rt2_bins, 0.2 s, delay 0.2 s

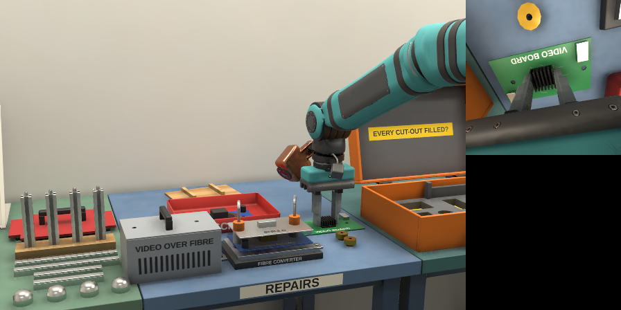R 652 -83 18, 0 0 -100, 17 99 0, 33. Camera -357 670 454, 87 -45 -23, -46 -89 0

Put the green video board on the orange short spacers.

0 127 129 161 128 128 128 201
